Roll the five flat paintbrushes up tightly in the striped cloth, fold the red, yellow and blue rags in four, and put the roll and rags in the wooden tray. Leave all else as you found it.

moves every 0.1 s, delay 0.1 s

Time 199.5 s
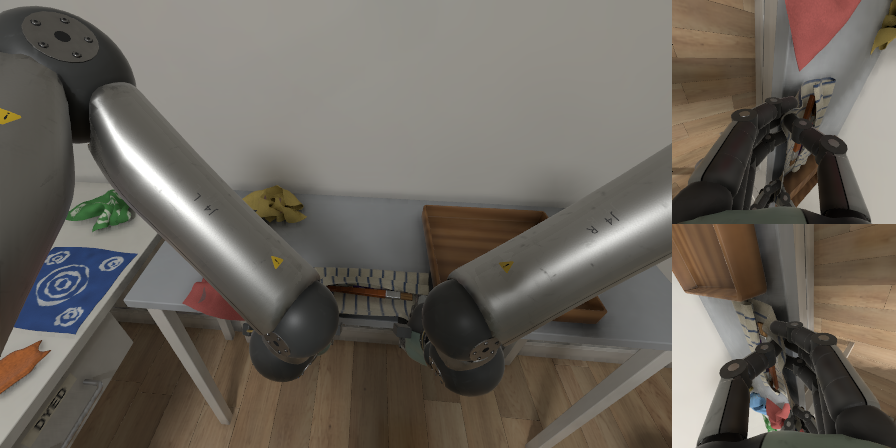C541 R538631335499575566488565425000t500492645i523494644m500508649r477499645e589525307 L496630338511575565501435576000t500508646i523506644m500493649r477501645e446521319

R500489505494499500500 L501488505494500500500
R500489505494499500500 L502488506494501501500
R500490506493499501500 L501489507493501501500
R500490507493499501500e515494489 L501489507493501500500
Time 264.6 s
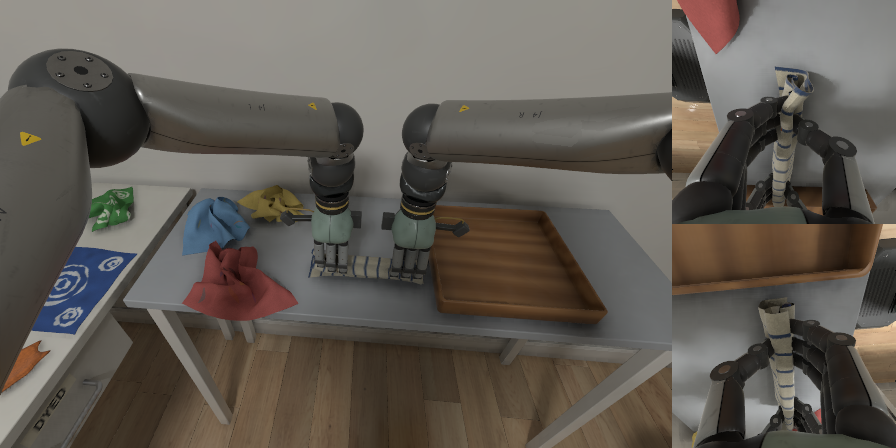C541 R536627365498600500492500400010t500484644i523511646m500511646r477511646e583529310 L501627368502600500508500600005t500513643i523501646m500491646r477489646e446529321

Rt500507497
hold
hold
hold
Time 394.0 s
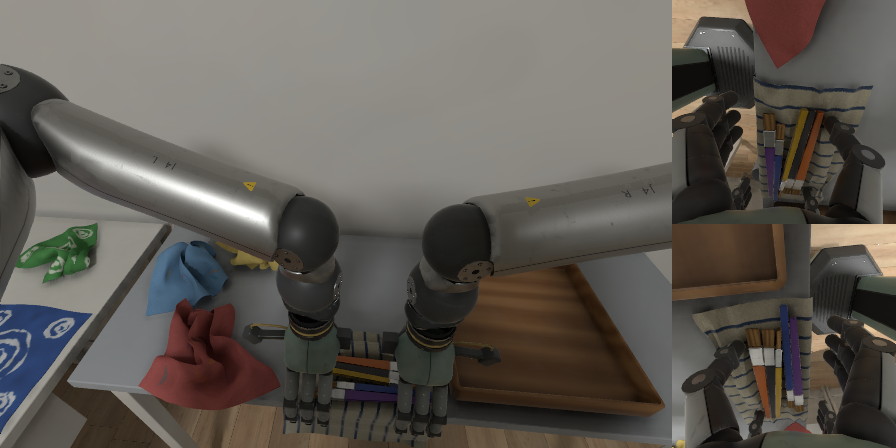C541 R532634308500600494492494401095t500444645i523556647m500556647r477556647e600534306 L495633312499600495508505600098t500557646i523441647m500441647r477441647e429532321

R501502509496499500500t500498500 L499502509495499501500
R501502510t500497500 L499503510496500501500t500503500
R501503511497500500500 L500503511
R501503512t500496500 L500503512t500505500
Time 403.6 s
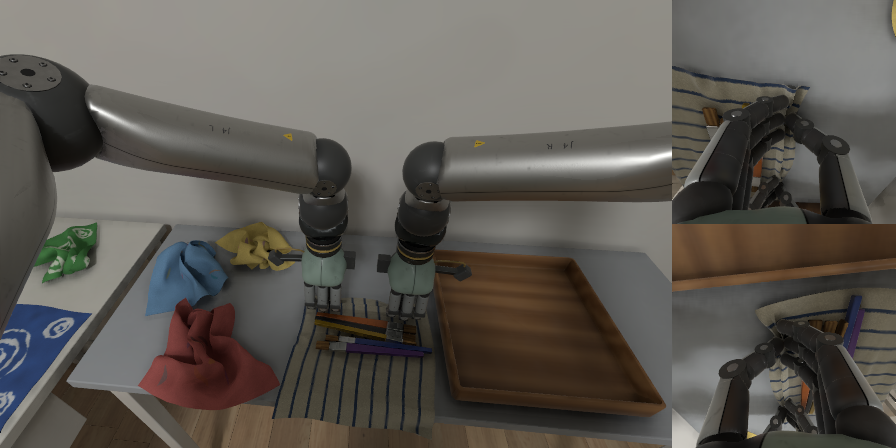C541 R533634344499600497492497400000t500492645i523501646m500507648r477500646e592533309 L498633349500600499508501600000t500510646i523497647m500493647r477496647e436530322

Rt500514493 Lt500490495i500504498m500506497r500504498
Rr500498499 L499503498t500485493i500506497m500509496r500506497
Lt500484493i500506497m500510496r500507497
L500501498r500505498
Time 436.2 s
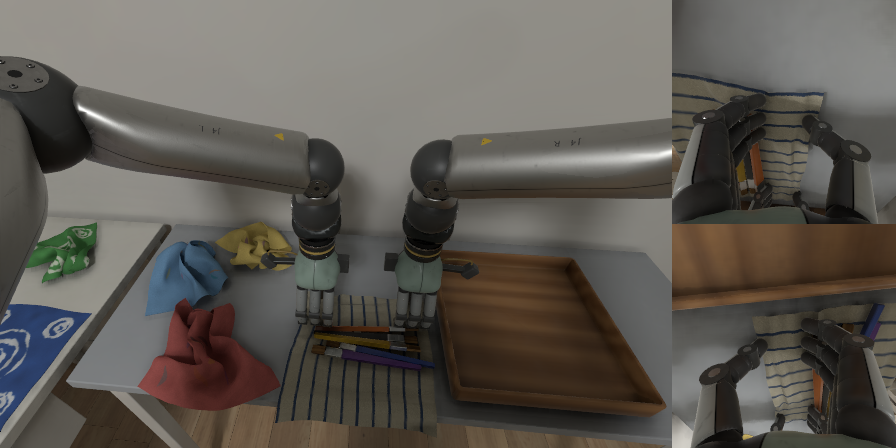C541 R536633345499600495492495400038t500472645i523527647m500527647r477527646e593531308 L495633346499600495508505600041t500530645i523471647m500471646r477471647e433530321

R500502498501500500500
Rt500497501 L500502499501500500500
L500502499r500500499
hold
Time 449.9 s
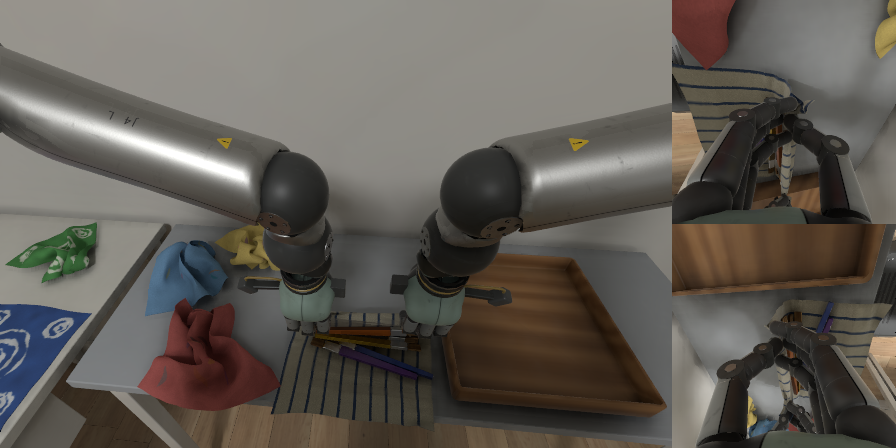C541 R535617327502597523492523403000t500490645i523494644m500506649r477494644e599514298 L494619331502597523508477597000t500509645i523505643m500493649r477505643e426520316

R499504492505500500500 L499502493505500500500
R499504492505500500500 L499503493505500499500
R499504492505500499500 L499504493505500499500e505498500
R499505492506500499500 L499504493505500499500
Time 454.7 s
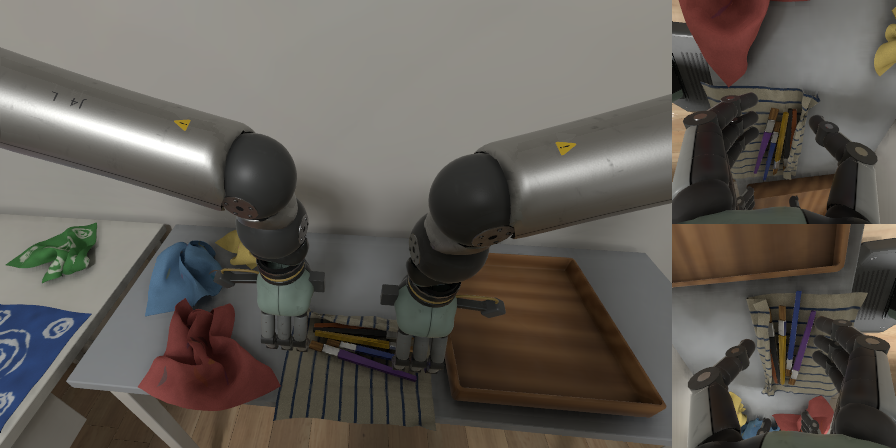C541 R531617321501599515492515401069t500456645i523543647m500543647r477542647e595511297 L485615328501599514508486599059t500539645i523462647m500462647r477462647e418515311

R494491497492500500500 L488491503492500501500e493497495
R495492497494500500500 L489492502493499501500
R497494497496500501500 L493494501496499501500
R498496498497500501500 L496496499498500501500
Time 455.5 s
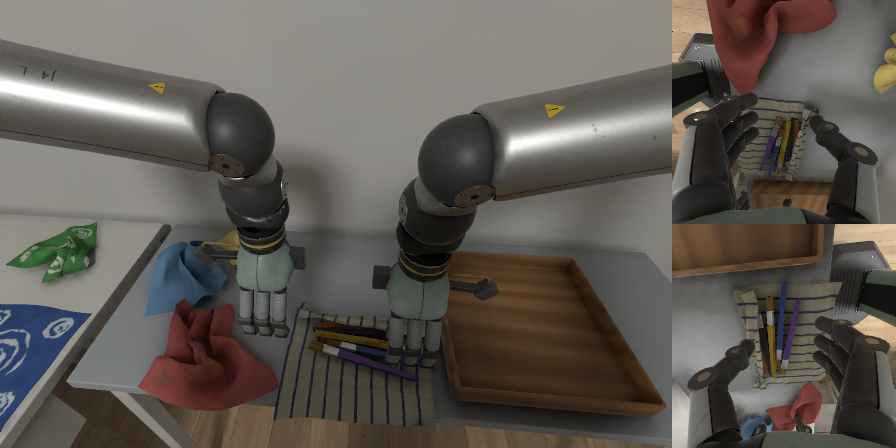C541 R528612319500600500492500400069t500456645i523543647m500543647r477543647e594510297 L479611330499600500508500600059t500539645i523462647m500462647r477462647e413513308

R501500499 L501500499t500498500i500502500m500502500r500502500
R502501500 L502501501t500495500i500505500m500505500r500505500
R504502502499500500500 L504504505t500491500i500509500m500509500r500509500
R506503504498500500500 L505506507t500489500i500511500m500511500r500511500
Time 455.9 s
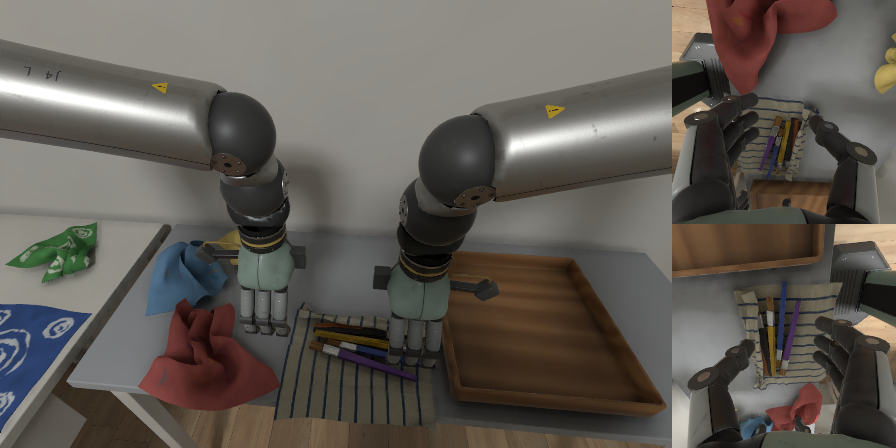C541 R528612320500600500492500400069t500456645i523543647m500543647r477543647e594510297 L479611330499600500508501600056t500538645i523464647m500464647r477464647e414514308

R508504506497500500500 L506506509t500488500i500512500m500512500r500511500
R508505506497500500500 L507507510501500500500t500488500i500512500m500512500r500511500
R508505506497500500500 L507508511t500497500i500501500m500501500r500501500
R508505506497500500500 L507508511t500490497i500505498m500505498r500505499
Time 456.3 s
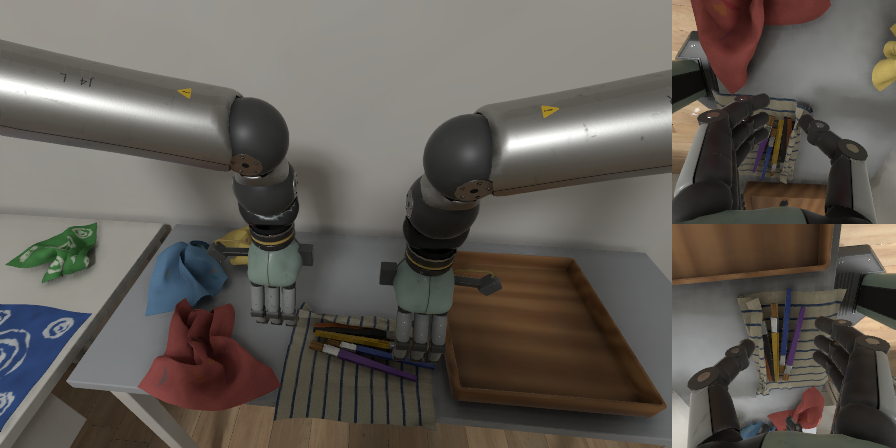C541 R531614322500600496492496400069t500456645i523543647m500543647r477543647e596512298 L481614334499600500508500600031t500526645i523477647m500477647r477476647e417515311

R508505506497500500500 L507507511t500498500i500502500m500502500r500502500
R508505506498500500500 L507507511t500495500i500505500m500505500r500505500
R508505506498500500500 L506507511r500504501
R508505506497500500500 L506508511t500489496i500505498m500505498r500506498
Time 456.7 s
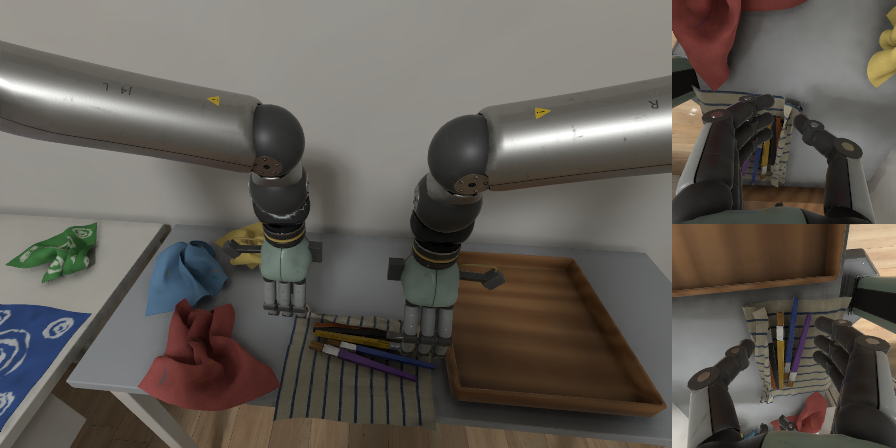C541 R535617325500600492492492401069t500456645i523543647m500543647r477543647e597514299 L484618340499600500508500600022t500520645i523481647m500481647r477480647e421518314

R507505506497500501500 L507508510t500499500i500501500m500501500r500501500
R506506505497501501500 L507508510501500499500t500496499i500503500m500503500r500503499
R506508504498501500500e497504503 L505510509t500490496i500506498m500506498r500507498
R504510502 L504512507t500501501i500500501m500500501r500500501
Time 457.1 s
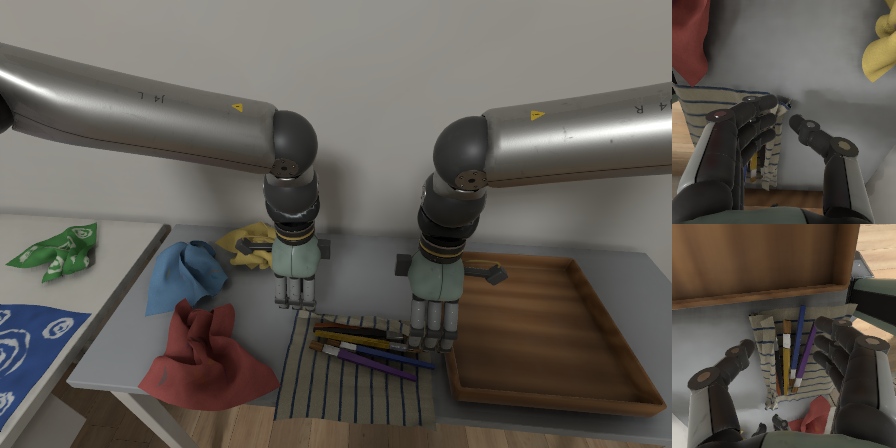C541 R538619328499599487492487401069t500456645i523543647m500543647r477543647e597517300 L487622345500600500507500600014t500515644i523484646m500484646r477484646e425521316

R502510501 L503513504t500505502m500498501e509506505
R501510500500500500500 L501514501
R500510500 L500513499i500498500r500498500
R499509499 L500511499
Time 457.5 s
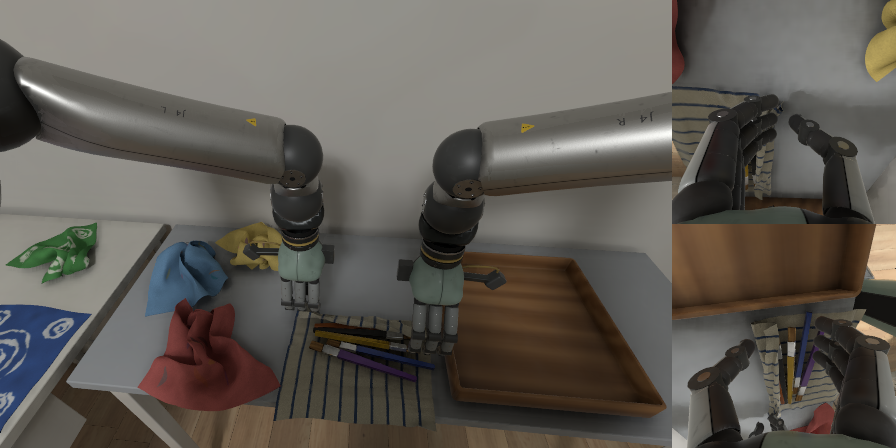C541 R539624329499599486492486401069t500456645i523543647m500543647r477543647e597519301 L488628347500600500508500600013t500516644i523485647m500484647r477485647e428524318

R500506499 L499508499
R500503499 L499505499
hold
hold
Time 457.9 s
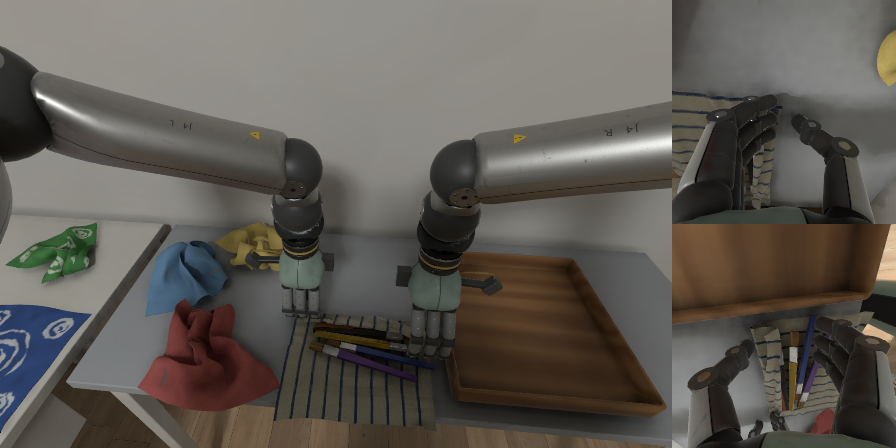C541 R539627329499599486492486401069t500456645i523543647m500543647r477543647e596521302 L488632347500600500508500600015t500517645i523484646m500484647r477484646e428526319

hold
R499499496 Lt500497500i500503500m500503500r500503500
R499499493500499500500 Lt500496500i500505500m500505500r500505500
R499499490 Lt500496500m500505500
R499499488 Lt500496500i500505500m500505500r500505500
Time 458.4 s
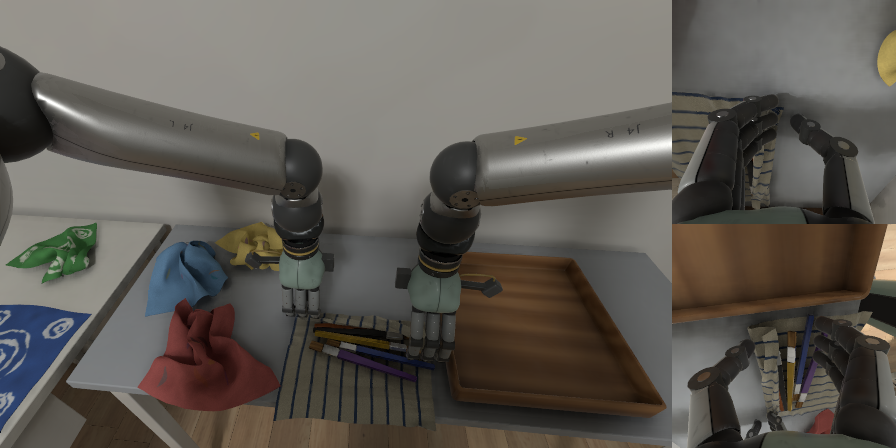C541 R539627328499599486492486401069t500456645i523543647m500543647r477543647e597521302 L488632347500600500508500600012t500516645i523486647m500486647r477486646e428526319

R499499487 Lt500496500i500505500m500505500r500505500
R498499486 Lt500496500i500505500m500505500r500505500
R498499486 Lt500496500i500505500m500505500r500505500
R499499486 Lt500496500i500505500m500505500r500505500
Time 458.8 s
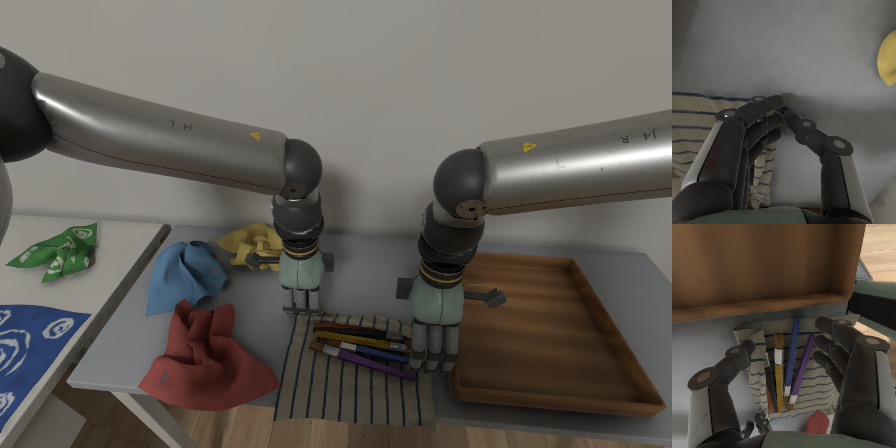C541 R538627323499599486493486401069t500456645i523543647m500543647r477543647e598521301 L488632347500600500508500600001t500511645i523491647m500492647r477491647e428526319

R499499485 Lt500496500i500505500m500506500r500505500
R499499485 Lt500495500i500505500m500506499r500505500
R499499488 Lt500495500i500504500r500504500
R499500490 Lt500494500i500503500r500503500
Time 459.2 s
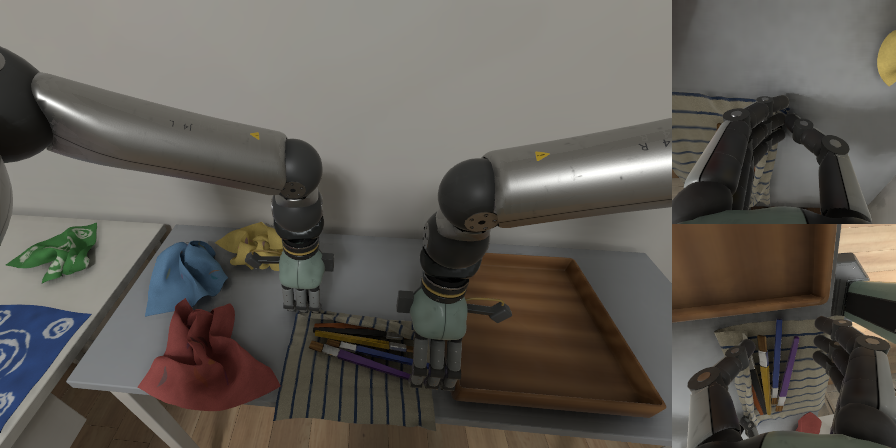C541 R538627317499599486493486401069t500456645i523543647m500543647r477543647e600520300 L488632347500600500508500600000t500509646i523497647m500495648r477497647e428526319

R499500492 Lt500497499i500501500m500504499r500501500
R499499494 Lt500493497i500503499m500507497r500503499
R499499496 Lt500489495i500505498m500510496r500505498
Lt500485492i500507496m500513494r500507496
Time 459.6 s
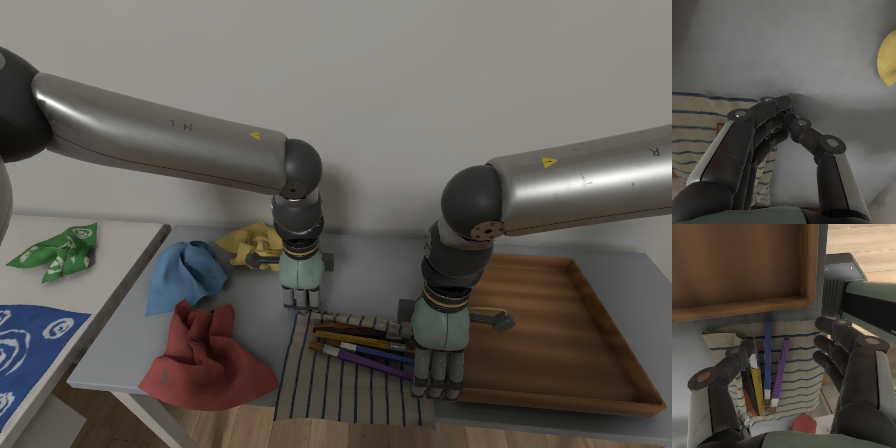C541 R538627314499599486492486401069t500456645i523543647m500543647r477543647e601521300 L488632347500600500508500600000t500508646i523500647m500494649r477500647e428526319

Lr500505497
Lt500486493
Li500501500r500501500
Lm500514494
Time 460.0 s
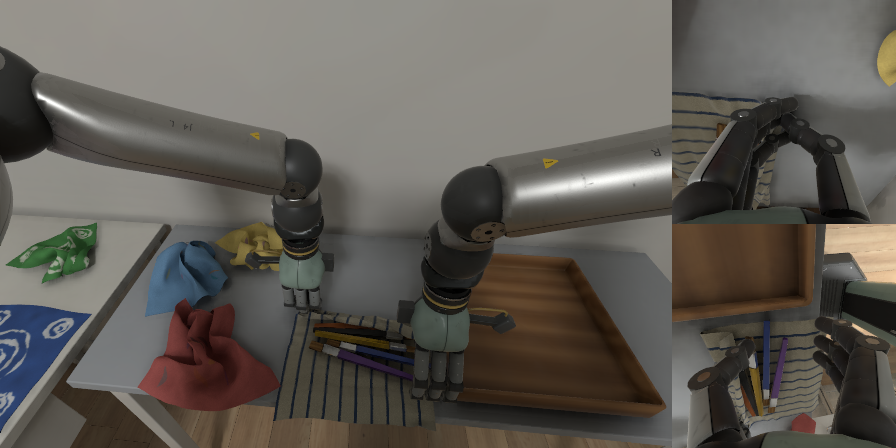C541 R538627313499599486492486401069t500456645i523543647m500543647r477543647e601521300 L488632347500600500508500600000t500505645i523506643m500493649r477506643e428526319

Lt500488494
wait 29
R499499499501500500500 L500499499
R497499500503500500500 L500498498
R494498501506500500500e495496500 L500496498
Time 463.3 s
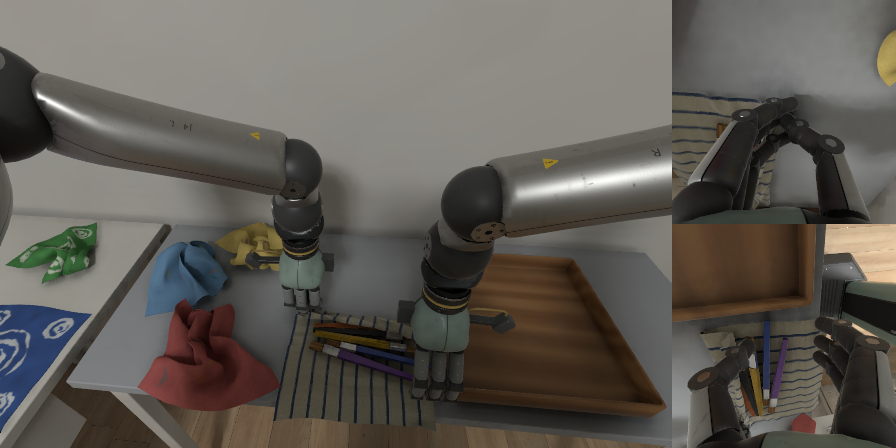C541 R537627313499599487492487401069t500456645i523543647m500543647r477543647e601521300 L488632347500600500508500600000t500504645i523506644m500492649r477506644e428526319

R492497501509500499500e493493500 L499495498
R490497502512500499500e491493501 L499494497500501500500
R489497503513500499500 L499493497
R488496503513500499500 L500493496499500500500
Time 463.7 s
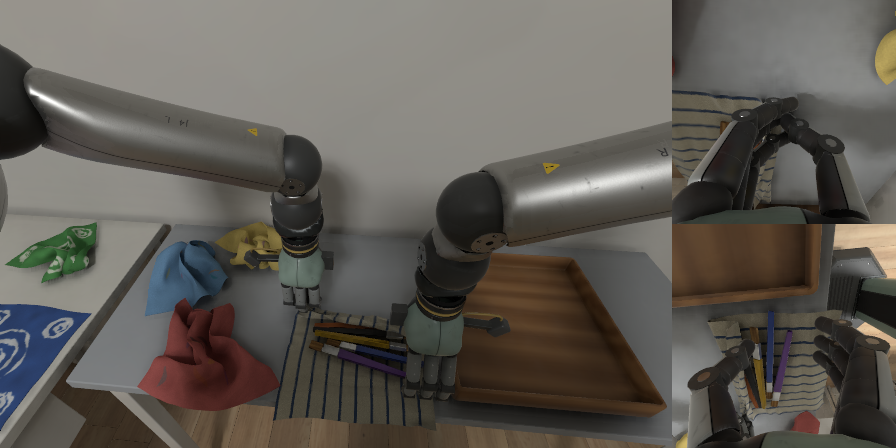C541 R534626315500600499492499400070t500456645i523543647m500543647r477543647e598518300 L488630346500600501508499600000t500504645i523506644m500492649r477506644e427525318

R488496502513500499500 L500494495
R489497502514500499500 L500495495
R489499502513500499500 L499495495t500502500i500490503m500504497r500490503
R491504502510500499500 L499495495m500503498
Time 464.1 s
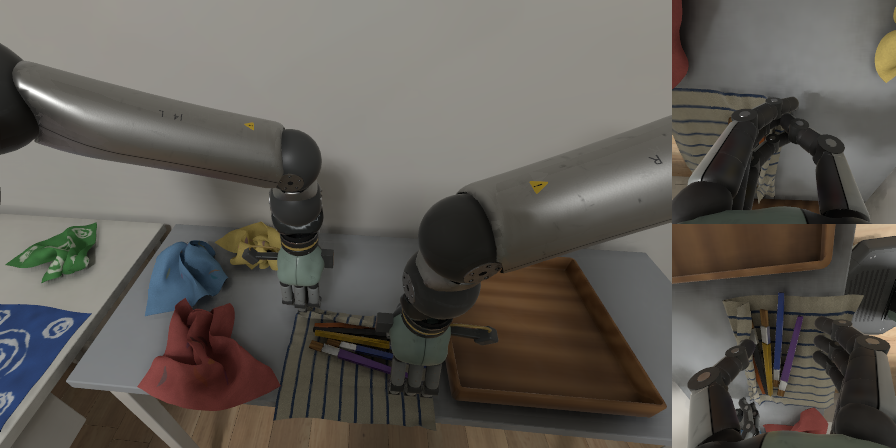C541 R529625316501598519492519402070t500456645i523543647m500543647r477543647e591515301 L488628345500600500508500600000t500504645i523506644m500492649r477506644e427524318

R494510501506500499500 L500496496t500502500m500503498
R498512500503500500500 L500498497t500499499
R500510500 L500498497t500498499i500499500m500504498r500499500
Lt500497498
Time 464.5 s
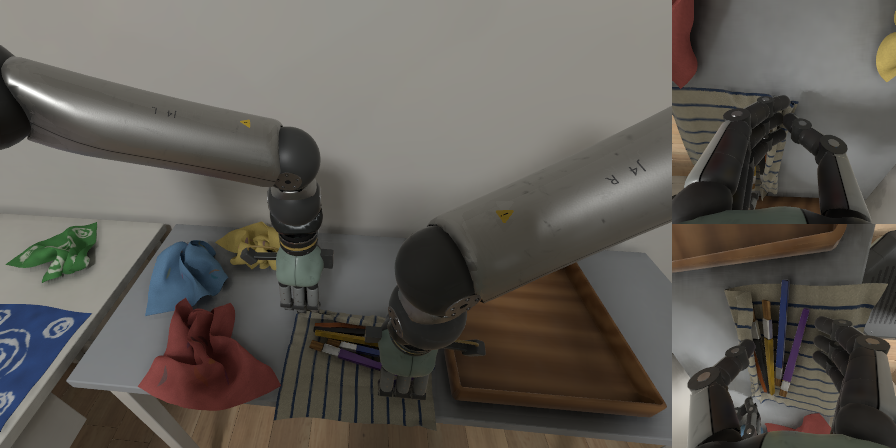C541 R527629318502596529493529405070t500456645i523543647m500543647r477543647e585516305 L488626344500600500508500600000t500507645i523497647m500493648r477497647e426523317

Li500501499r500501499
Lt500497499
Lt500497499
hold
R500500501
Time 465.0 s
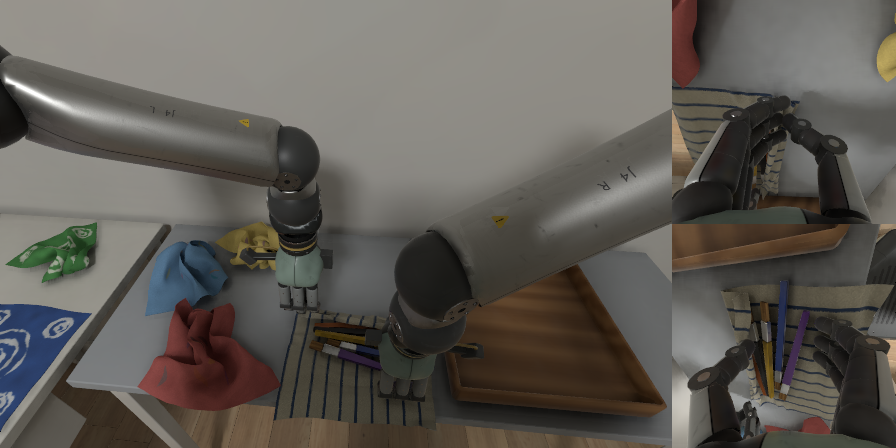C541 R527630318502596529493529405070t500456645i523543647m500543647r477543647e585517305 L488626343500600500508500600000t500507645i523498646m500493648r477498646e426523317

R501500504
R501499509
R502499513e502500499
R502499514
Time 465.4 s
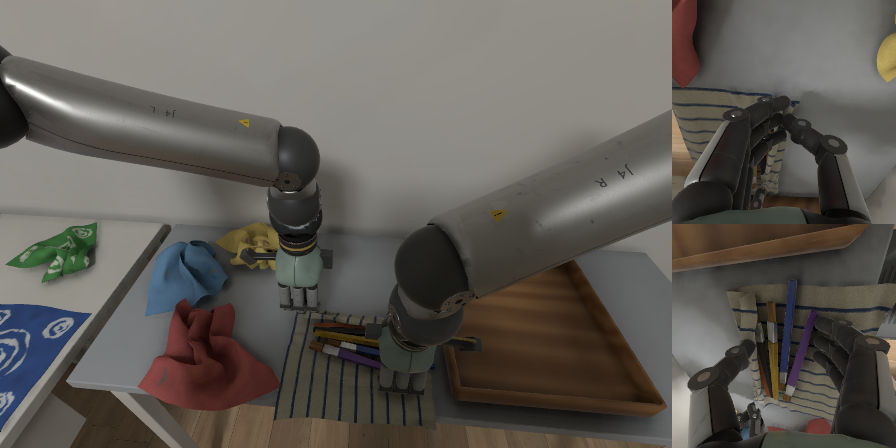C541 R527630321502596529492529405070t500456645i523543647m500543647r477543647e585518305 L488626343500600500508500600000t500507645i523498646m500492648r477498646e426523317

R502499514
R501500510
R501500505
R500499502
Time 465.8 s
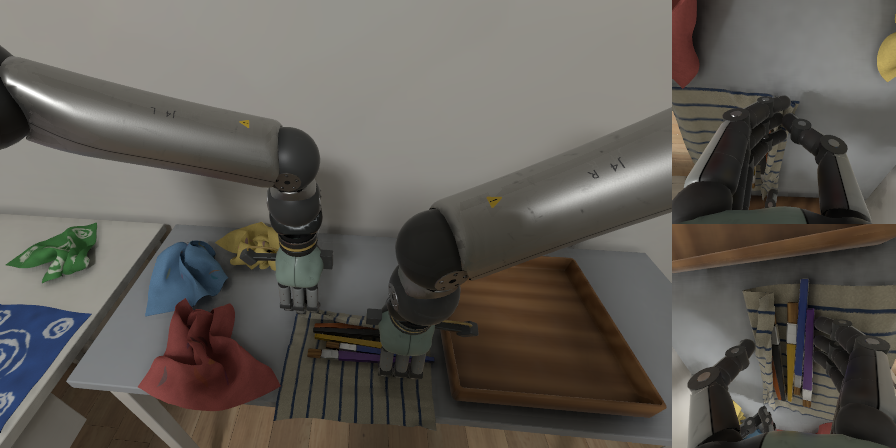C541 R528630326502596529493529405070t500456645i523543647m500543647r477543647e587518305 L488626343500600500508500600000t500507645i523498646m500492648r477498646e426523317

hold
hold
hold
R500498498t500503500i500496500m500497500r500497500 L500496499t500501499i500497501m500500499r500497501
R500497497i500498500m500499500r500499500 L500492499t500515501i500484502m500487500r500484502
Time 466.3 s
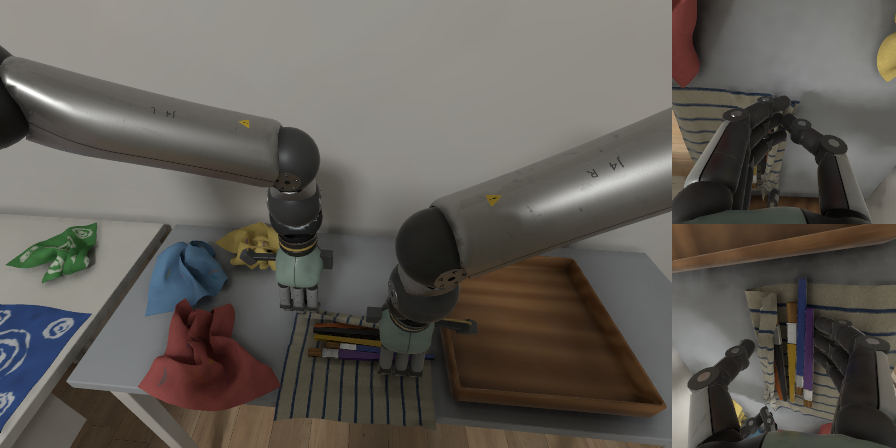C541 R528630327502596529493529405069t500456645i523543647m500543647r477543647e587518305 L488626343500600500508500600000t500507645i523498646m500492648r477498646e426523317

R500494495t500514498i500493499m500493499r500493499 L500486497501500500500t500529501i500473502m500476500r500473502
R501491494501501500500t500502500i500498500m500498500r500498500 L501483494503500500500t500532500i500471500m500472499r500471500
R503489495502501500500t500506499i500496500m500496500r500496500 L502486489507500498500t500523499i500477499m500479499r500477499
R505488497503500501500t500497500i500500501m500499500r500499500 L502492485510500497500i500487499r500487499
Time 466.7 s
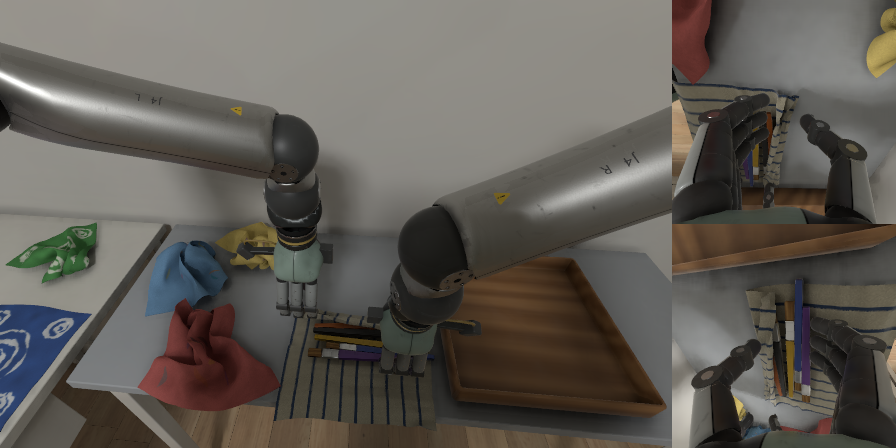C541 R528628325502595530492530405058t500463645i523538646m500539647r477539647e587517304 L488621342500600503508497600046t500532646i523471647m500469647r477471647e425520316

R506487499503500501500 L502495483512500497500
R506487499503500501500i500501500 L503496483512500497500t500502500
R506487499503500501500 L502497482512500497500t500500501m500500499e498492495
R506488499503500501500 L502497483511499498500t500499500m500501500e502493497
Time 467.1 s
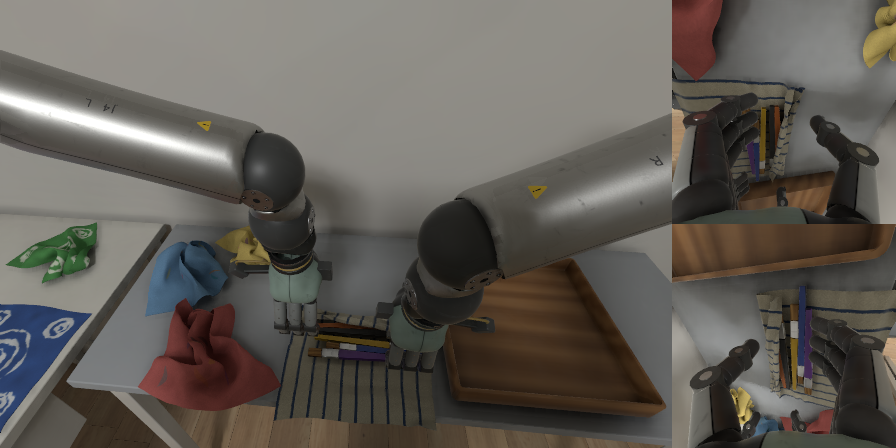C541 R530622325500594534491534406059t500461644i523538647m500538646r477538646e591514301 L490619335505598521507479597061t500540645i523462647m500461647r477462647e420518313

R506489499503500501500 L502497484510499498500e505494498
R506490500503500501500 L502497486509500498500
R504493500 L501497491507500499500
R502496500 L501499494504500499500
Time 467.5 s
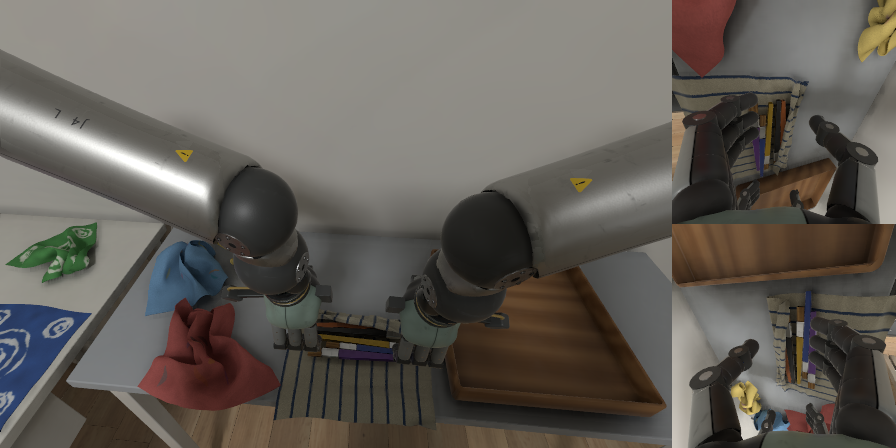C541 R533618325499593538491538408059t500461644i523538647m500538646r477538646e595511298 L491617330507593535506465593059t500539645i523462647m500462647r477462647e422514312

R500498499
L500500498
R500499499
hold
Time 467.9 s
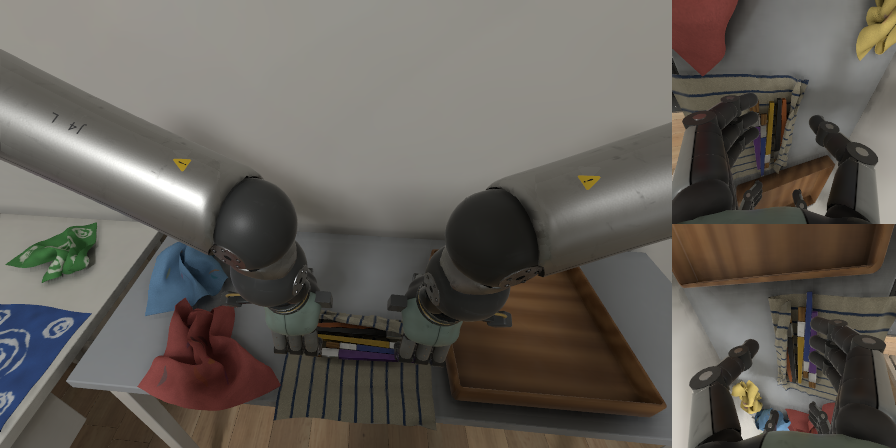C541 R533617325499593538491538408059t500461644i523538647m500538646r477538646e596511297 L491617329508593537506463593059t500539645i523462647m500462647r477462647e423513312

R500499499 B499500500
B492500500
B478500500
R499498496501500500500 B462500500
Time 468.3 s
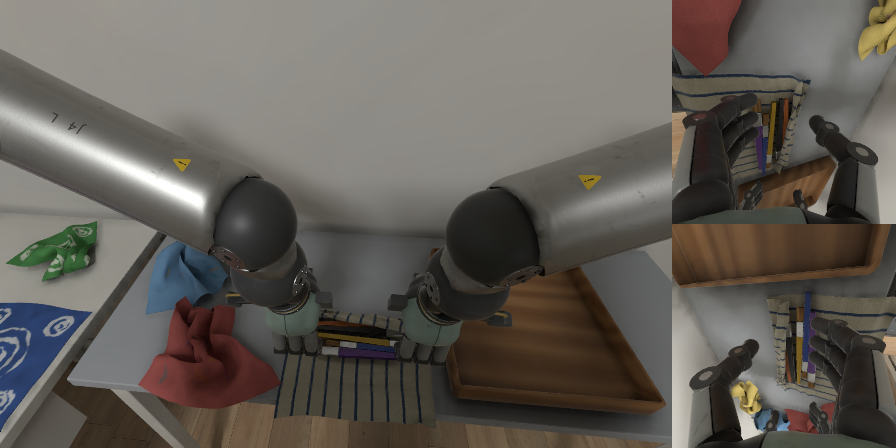C541 R533617325499593537491537408059t500461644i523538647m500538646r477538646e596510296 L491618328508593536506463593059t500539645i523462647m500462647r477462647e423513311

L499496494 B450500500
B445500500
B444500500
B448500500
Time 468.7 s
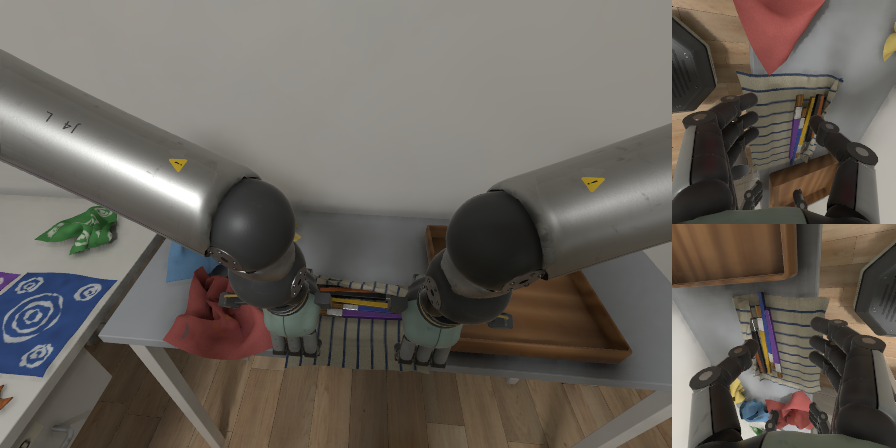C541 R533617325499592539491538408059t500461644i523538647m500538646r477538646e596510300 L491617329508593537506462592059t500539645i523462647m500462647r477462647e423513315

B460500500
R501501503 B472500500
B488500500
hold
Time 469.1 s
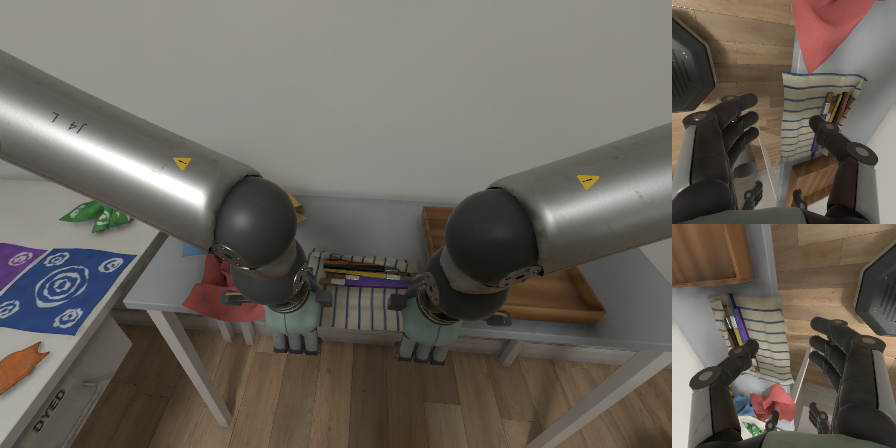C540 R533617327499592539491538408059t500461644i523538647m500538646r477538646e596511299 L491617330508593537506462592059t500539645i523462647m500462647r477462647e423514314

hold
hold
hold
hold
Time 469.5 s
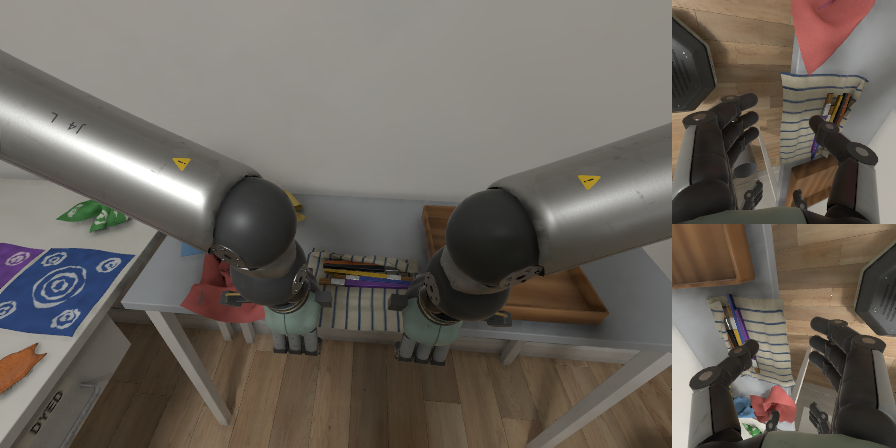C541 R533617325499592538491538408059t500461644i523538647m500538646r477538646e596511296 L491617329508593536506463593059t500539645i523462647m500462647r477462647e423513311

hold
hold
hold
hold
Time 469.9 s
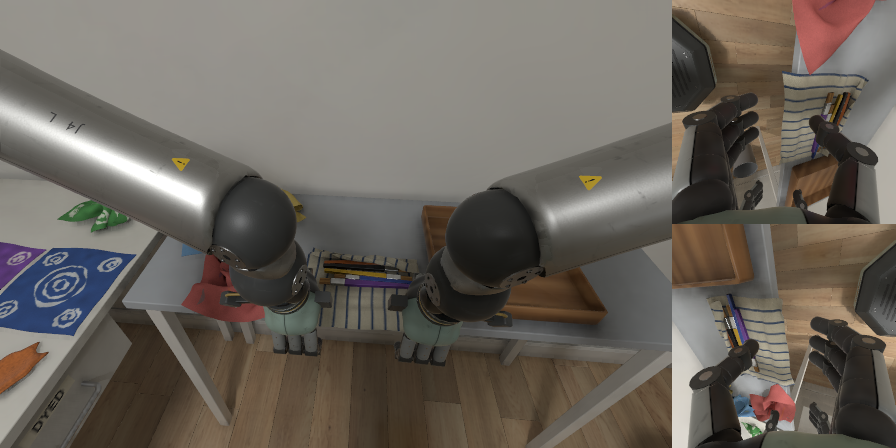C541 R533617326499592538491538408059t500461644i523538647m500538646r477538646e596510297 L491617329508593537506463593059t500539645i523462647m500462647r477462647e423513312

R500502500502500500500 L500501500502500500500
R500505501505500500500 L500505501505500499500
R501511503509501500500 L499511504509499498500
R501517506513501500500 L498516506513498498500
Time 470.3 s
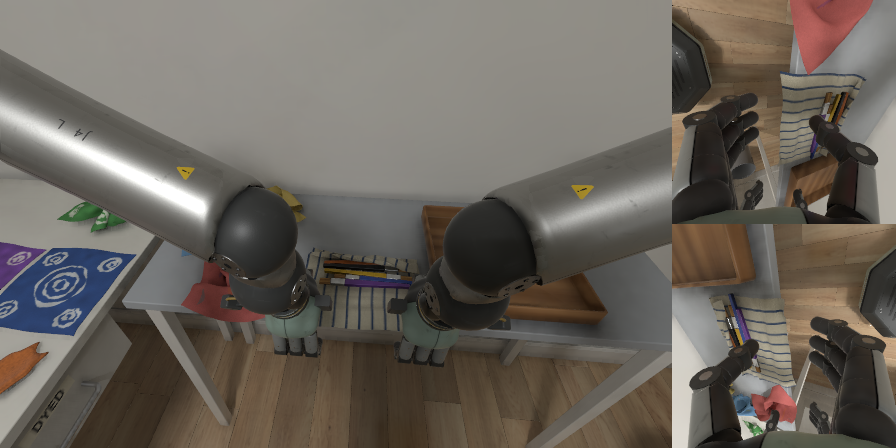C541 R533619326499590543490543410059t500461644i523538647m500538646r477538646e595511298 L491619330509591541505458591059t500539645i523462647m500462647r477462647e424514313

R501519507515501500500 L499518507515499498500
R502519507515501500500 L499518507515499497500
R501518507515501500500 L499517507515499497500
R500518506514501500500 L499517507515499498500
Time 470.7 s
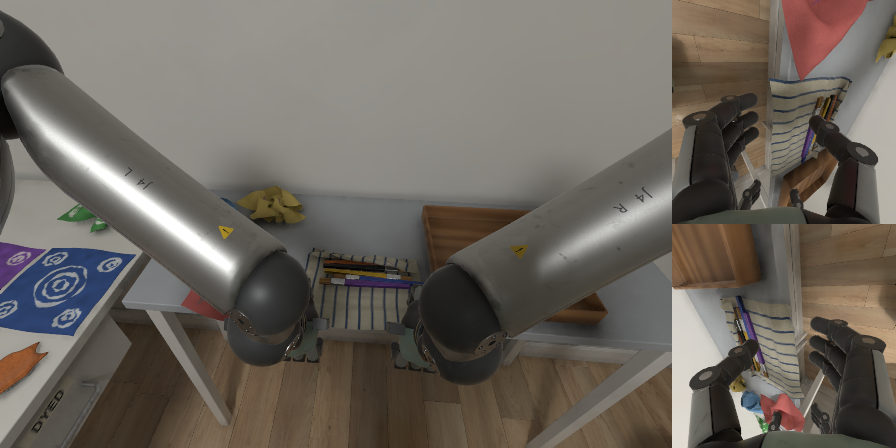C541 R534627330500579561489561421059t500461644i523538647m500538646r477538646e585517305 L490627334510580560501440580059t500539645i523462647m500462647r477462647e434520317

R500520506511500500500 L500519507512500498500
R501521508508500500500e479524512 L501521508507500498500e521522508
R501521513e497521508 L501521513504499499500
R501516517e516516503 L502516517
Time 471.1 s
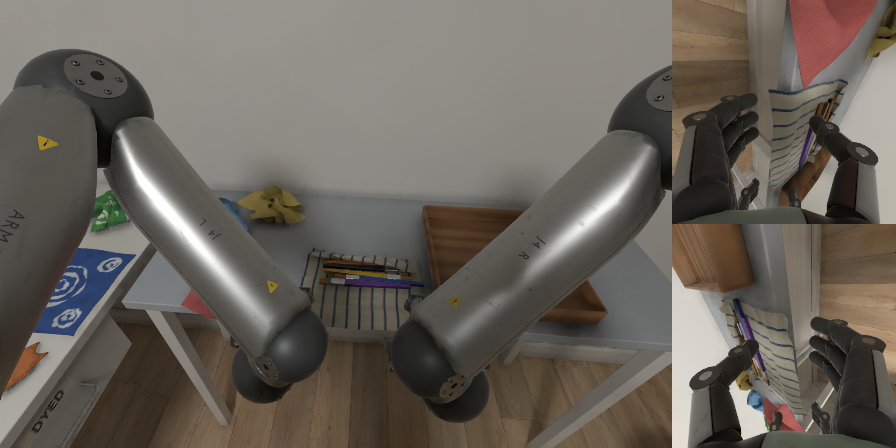C541 R534636334499569572488571431059t500461644i523538647m500538646r477538646e572527312 L490636338512570571499429570059t500539645i523462647m500462647r477462647e448529322

R502509515e524509499 L502509515
R502503510e522507498 L501503510
R500499505e516504498 L500499504
hold
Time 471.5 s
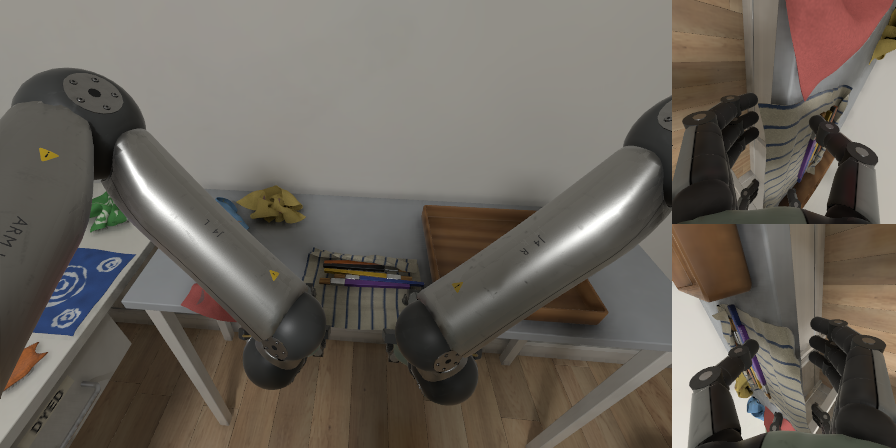C541 R535640340500569572488572431059t500461644i523538647m500538646r477538646e578532312 L491639344511569571499428570059t500539645i523462647m500462647r477462647e444533323

hold
hold
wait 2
R500499498
R499499497
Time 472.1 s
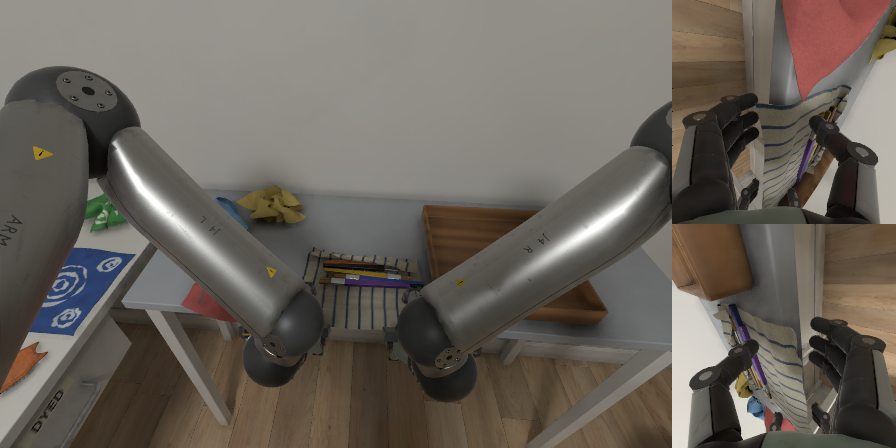C541 R535639341500569572488572431059t500461644i523538647m500538646r477538646e580532312 L491639344512569571499428570059t500539645i523462647m500462647r477462647e443533323

hold
hold
R500500499
hold
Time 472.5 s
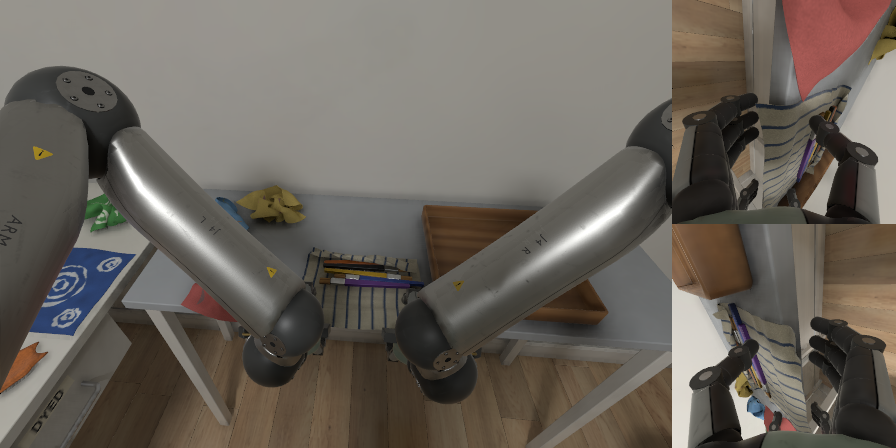C541 R534639340500569572488572431059t500461644i523538647m500538646r477538646e579533312 L491639344512569571499428570059t500539645i523462647m500462647r477462647e443533323

R500498499 L501498499
R500495499 L501496499
R500492499 L501493499
R501490499 L500490499
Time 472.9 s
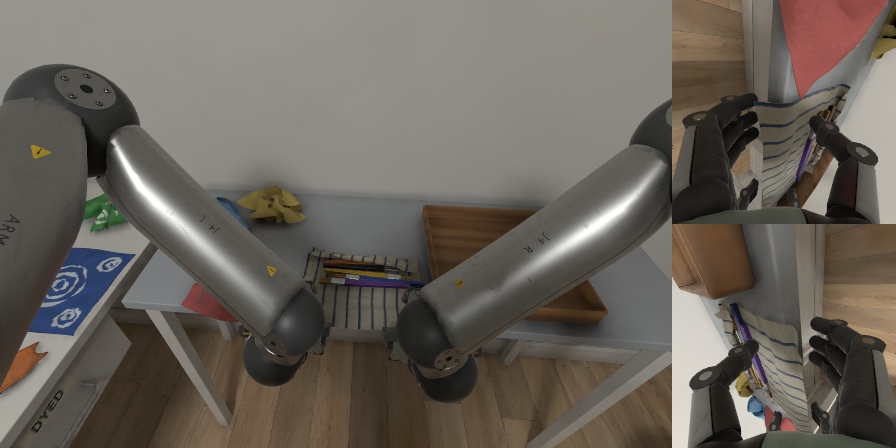C541 R535638340500569572488572431059t500461644i523538647m500538646r477538646e579532312 L491638344512569571499428570059t500539645i523462647m500462647r477462647e443532323

R500489499 L500489498
R500489498 L500489498
R500488498 L500489497
R499487497 L500488497
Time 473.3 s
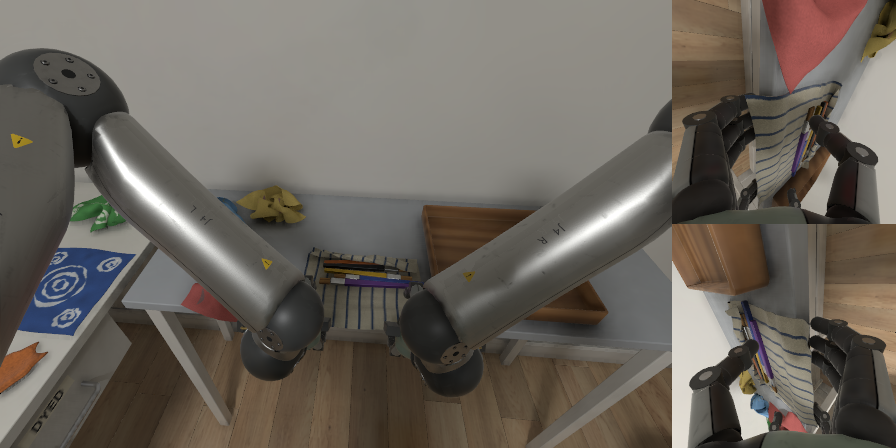C541 R535634340500569572488572431059t500461644i523538647m500538646r477538646e580529311 L491633344512569571499428570059t500539645i523462647m500462647r477462647e442529322

R499490496 L500489497
R500492497 L500492497
R500495499 L500495498
hold
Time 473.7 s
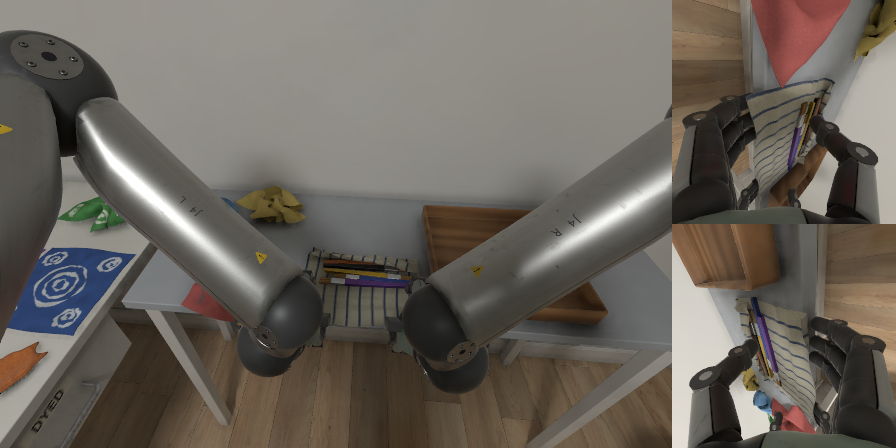C541 R535630340500569572488572431059t500461644i523538647m500538646r477538646e581525310 L491630343512569571499428570059t500539645i523462647m500462647r477462647e441525321

R499499499
hold
hold
hold
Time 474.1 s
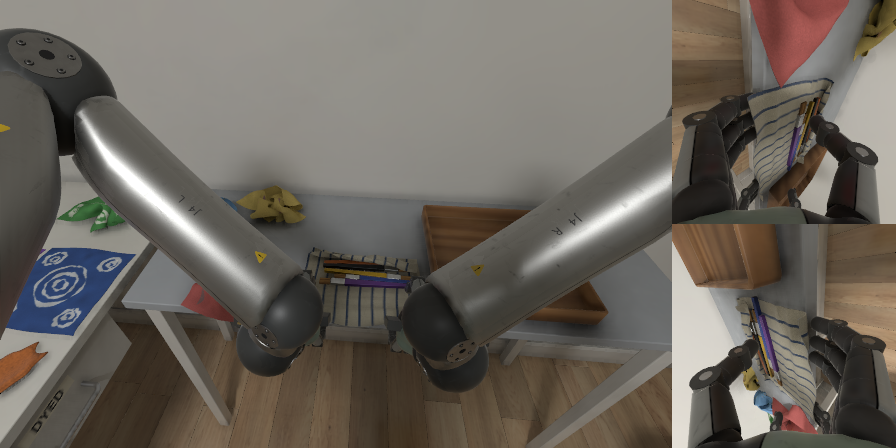C541 R535630340500569572488572431059t500461644i523538647m500538646r477538646e581525309 L491629343512569571499428570059t500539645i523462647m500462647r477462647e441525320

R500502498
R500505498
R500510498
R499514497
R499516497e495513506
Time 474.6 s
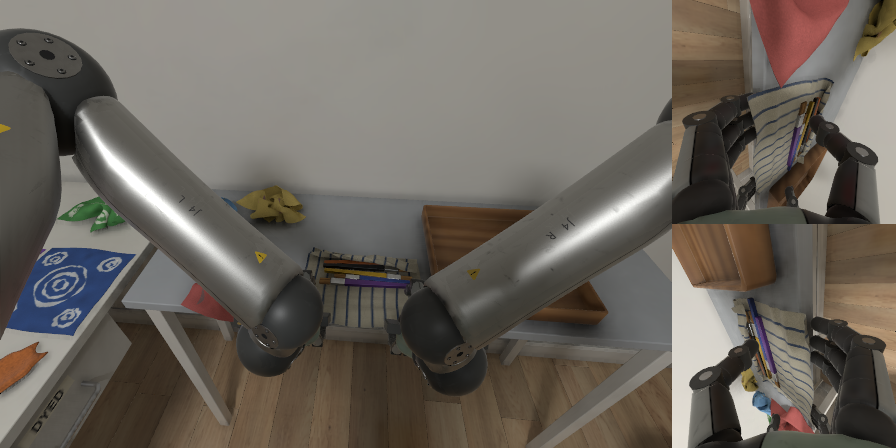C541 R535632339500569572488572431059t500461644i523538647m500538646r477538646e580527310 L491629343512569571499428570059t500539645i523462647m500462647r477462647e441525320

R499515497e496512505
R499511497e499511504
R500507498e501507502
Re502502500
